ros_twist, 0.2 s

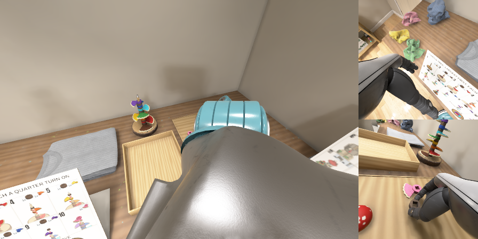R 140 -619 25, 0 38 -92, 100 4 2, 11, tips 15 28 124, 16 65 125, 7 44 68. L 586 131 405, -31 -40 -86, -79 -40 47, 96, tips 15 12 123, 21 -106 124, 4 -106 125. Base. Head -71 43. Camera 81 -78 631, 24 -69 -69, -94 -33 0

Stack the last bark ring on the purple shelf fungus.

right_twist: {linear: {x: 0.002, y: -0.004, z: 0.141}, angular: {x: 0.00, y: 0.00, z: 0.00}}
right_gripper: {position: 0.000}
right_thumb: {thumb_x: -0.004, thumb_y: -0.019, thumb_z: 0.000}
right_index: {index_x: -0.002, index_y: 0.013, index_z: 0.001}
right_middle: {middle_x: 0.000, middle_y: 0.000, middle_z: -0.010}
left_twist: {linear: {x: 0.000, y: 0.000, z: 0.000}, angular: {x: 0.00, y: 0.00, z: 0.00}}
left_gripper: {position: 0.096}
left_thumb: {thumb_x: 0.000, thumb_y: 0.000, thumb_z: 0.000}
left_index: {index_x: 0.000, index_y: 0.000, index_z: 0.000}
left_middle: {middle_x: 0.000, middle_y: 0.000, middle_z: 0.000}
cmd_vel: {linear: {x: 0.000, y: 0.000}, angular: {z: 0.00}}
head: {pan: 0.00, tilt: 0.00}
